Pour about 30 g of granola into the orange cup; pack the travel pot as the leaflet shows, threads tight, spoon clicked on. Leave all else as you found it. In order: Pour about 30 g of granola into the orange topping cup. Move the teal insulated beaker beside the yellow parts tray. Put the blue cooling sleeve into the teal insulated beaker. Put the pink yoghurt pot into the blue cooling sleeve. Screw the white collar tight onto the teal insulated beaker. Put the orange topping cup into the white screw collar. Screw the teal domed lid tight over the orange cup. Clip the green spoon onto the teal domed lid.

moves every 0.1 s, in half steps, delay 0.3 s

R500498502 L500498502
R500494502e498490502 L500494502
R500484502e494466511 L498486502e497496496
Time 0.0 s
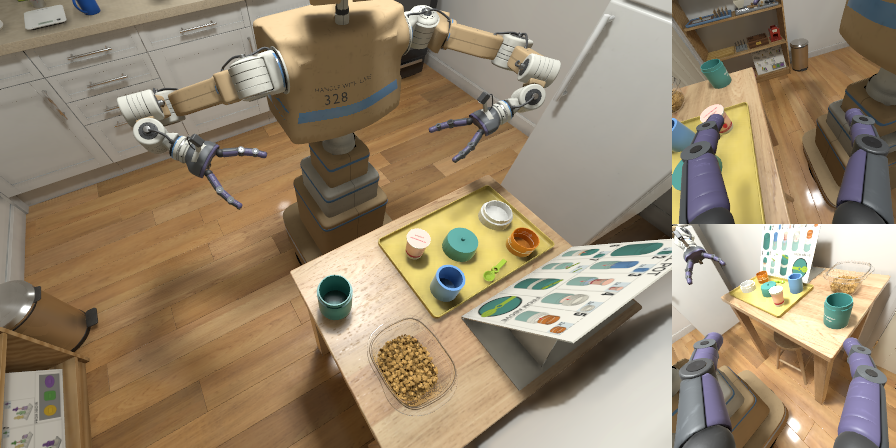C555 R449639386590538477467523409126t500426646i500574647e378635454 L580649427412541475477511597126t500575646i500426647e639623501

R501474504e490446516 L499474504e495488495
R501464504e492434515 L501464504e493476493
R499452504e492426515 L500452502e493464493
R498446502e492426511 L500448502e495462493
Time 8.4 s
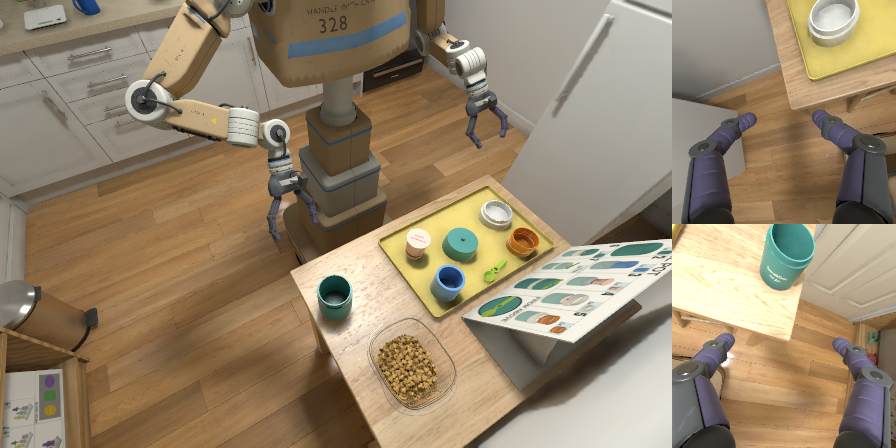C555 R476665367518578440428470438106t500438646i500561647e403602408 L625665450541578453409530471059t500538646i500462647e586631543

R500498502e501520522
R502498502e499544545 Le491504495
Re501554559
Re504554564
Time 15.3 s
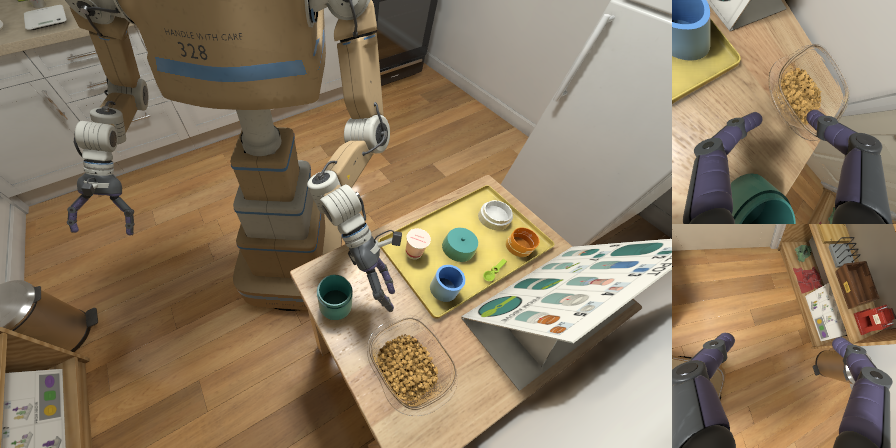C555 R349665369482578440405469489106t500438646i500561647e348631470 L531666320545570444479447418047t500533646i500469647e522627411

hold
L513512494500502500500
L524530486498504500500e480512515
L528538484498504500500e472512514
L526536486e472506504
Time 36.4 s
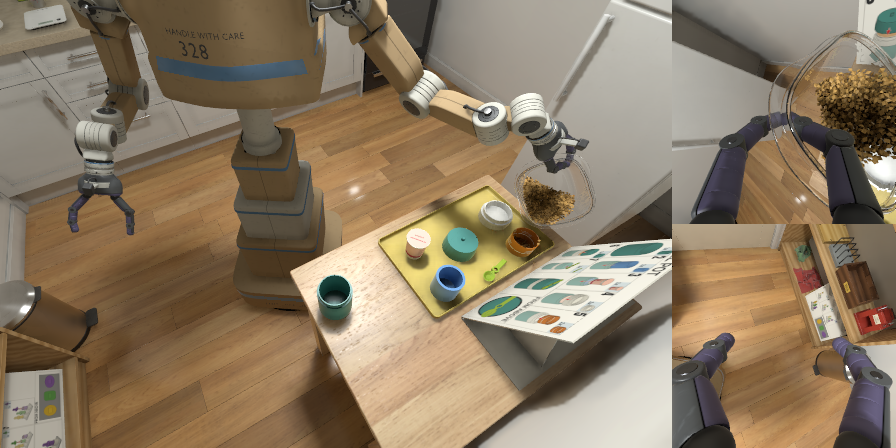C555 R350665369482578440405469489106t500438646i500561647e348631470 L651642401575567504452558434000t500506644i500494646e558619438

L496496503
hold
hold
hold
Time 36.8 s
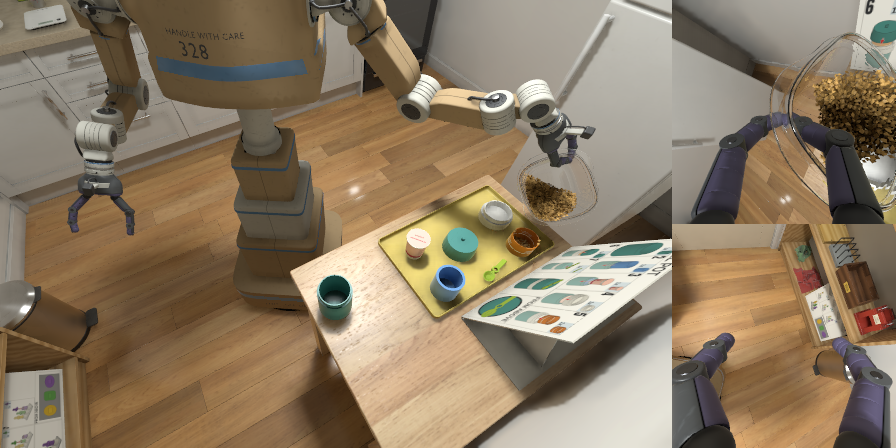C555 R350665369482578440406469489106t500438646i500561647e348631470 L652641402572570500451551430000t500506644i500494646e557620436

hold
hold
hold
L495500495513502492500
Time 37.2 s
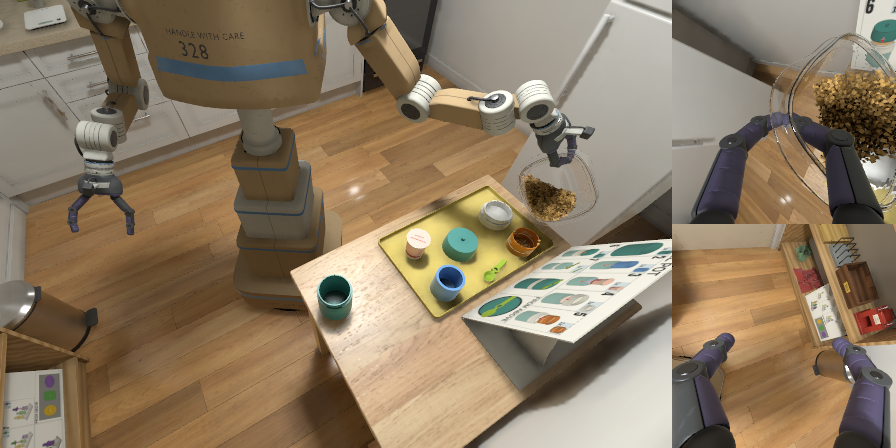C555 R350665369482578440406469489106t500438646i500561647e348631470 L652642402572569500451551430000t500506644i500494646e557620437

L490506485526502484500
L484510478531502479500
L480510473531500481500
L477502471531500481500
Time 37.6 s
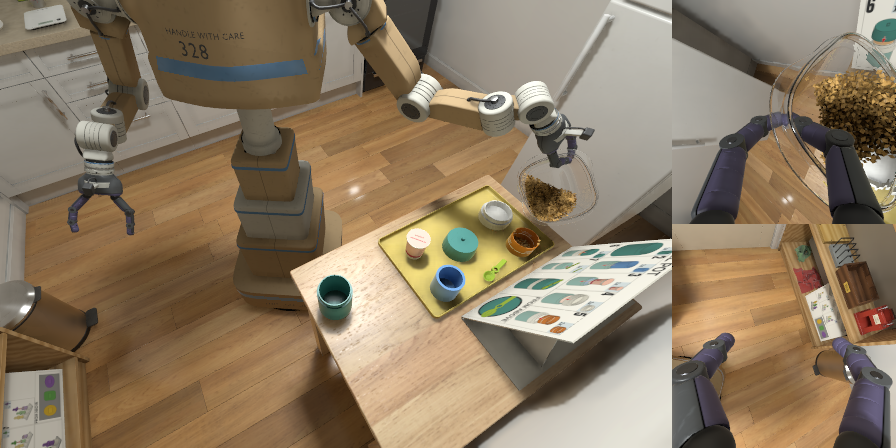C555 R349665369482578440406469489106t500438646i500561647e348631470 L652642402574568502451555432000t500506644i500494646e557619438

L475494467531500481500
L472490462537500478500e514468435
L469484458543500475500e492480408
L466482453546500473500e463492392
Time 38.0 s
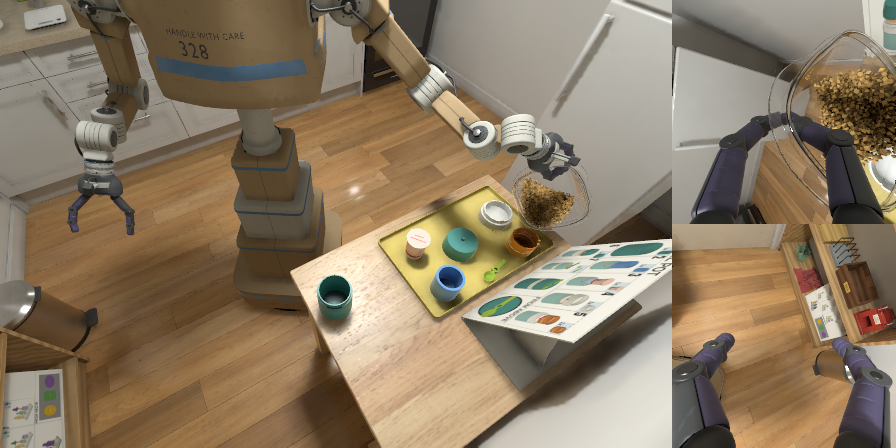C555 R350665369482578440406469489106t500438646i500561647e348631470 L649644396583554517461576448000t500506644i500494646e564613438

L461482441554502469500e430502377
L474480460535502478500e450502423
L504494512491500505500e518496522
L529510554458500527500e561496596
